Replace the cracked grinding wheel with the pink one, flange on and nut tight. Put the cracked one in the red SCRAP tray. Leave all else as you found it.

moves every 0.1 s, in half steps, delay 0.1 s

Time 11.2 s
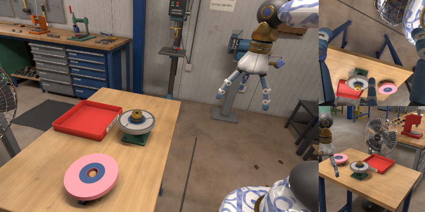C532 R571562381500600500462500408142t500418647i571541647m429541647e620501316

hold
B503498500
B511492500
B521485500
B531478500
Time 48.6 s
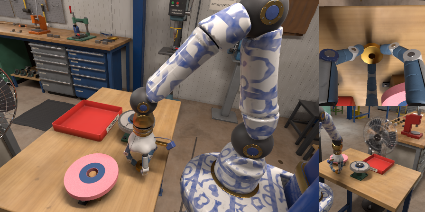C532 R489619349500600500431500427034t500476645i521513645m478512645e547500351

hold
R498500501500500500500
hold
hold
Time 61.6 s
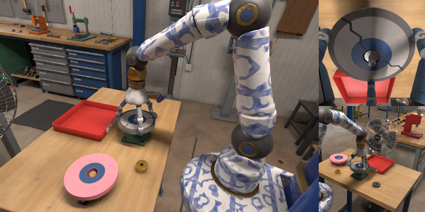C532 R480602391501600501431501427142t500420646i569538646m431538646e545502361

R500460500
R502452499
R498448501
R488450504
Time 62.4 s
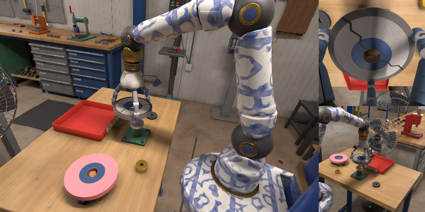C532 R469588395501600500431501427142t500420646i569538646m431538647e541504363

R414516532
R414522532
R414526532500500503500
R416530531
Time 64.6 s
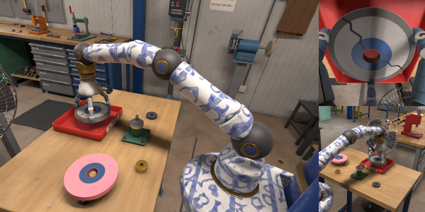C532 R429608411500600500431500427142t500420646i569538646m431538647e504540379

R502526499
R502534499
R502534499
R502530499
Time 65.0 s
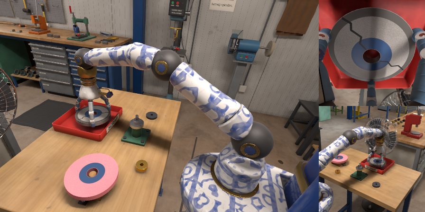C532 R429616410500600500431500427142t500420646i569538646m431538646e503542380

R503524500
R501516502
R500508500
hold
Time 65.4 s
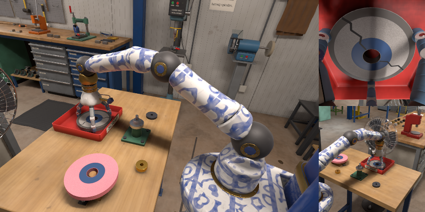C532 R429620411500600500431500427142t500420646i569538646m431538646e503543380

hold
R500496500500500500500
hold
hold
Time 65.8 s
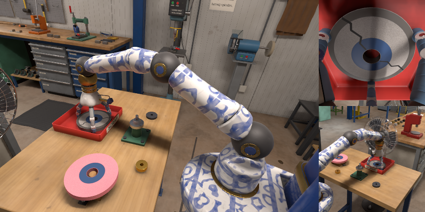C532 R429620411501600501431501427142t500420646i569538646m431538646e503543380

hold
R503498500t500522505i465484505m534483505
R503504500498500501500t500509503i486493504m514493504
Rt500499500i501500500m500500501
R500500500t500499500i501500500m499500500
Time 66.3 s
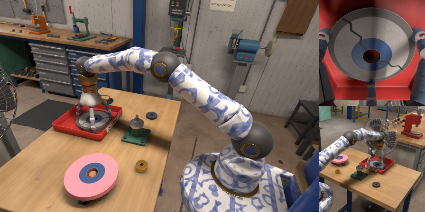C532 R429620411500600501431501427142t500420646i569539646m430538646e503543380

R500484500t500499500i501501500m499500500
R500464500t500498500i501501501m499500501
R502446499t500496499i503502499m497502499
R500440497t500491496i507505496m493505496
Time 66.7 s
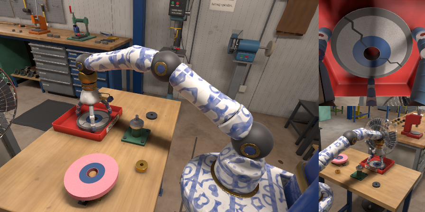C532 R429615411500600500431500427142t500417646i572540646m428539646e504541380

R506440481t500487492i511507492m489508492
R511444462t500487491i511507491m489508491
R522452433t500492494
R528464411t500498497
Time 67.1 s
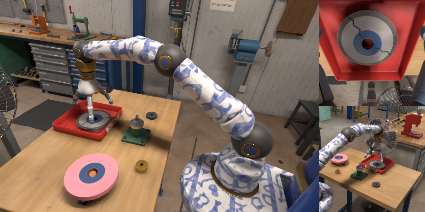C532 R431603404500600500431500428142t500403638i582547639m417547639e508531375

R533476400
R535486396
R535492396
R535494396
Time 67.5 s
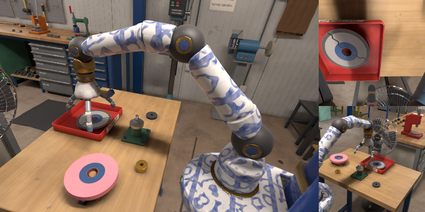C532 R439598379499600501431500427142t500402636i585548636m415549636e517517364

R533498398
R533502398
R535506396
R534510399
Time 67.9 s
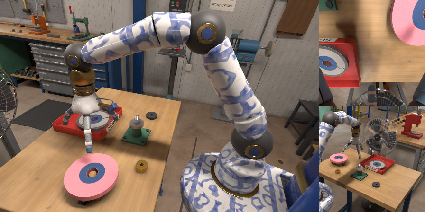C532 R446598356499600501431500428142t500402636i585548636m415549636e524511355

R533514400
R530516407
R525520426
R517522450499500498500
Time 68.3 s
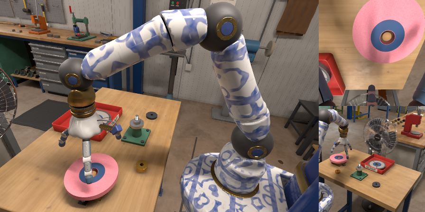C532 R452602338499600501431500427142t500402636i585548636m415549636e527508348

R509514476
R502504493
hold
hold
